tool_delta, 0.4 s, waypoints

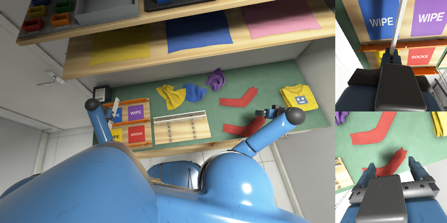R 468 860 323, 3 91 42, 100 0 -7, 94. L -485 930 349, 0 100 0, 99 0 -15, 10. Base. Camera 1044, -10 92 38, 99 11 0

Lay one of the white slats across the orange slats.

R500500500 L483399513500500470490
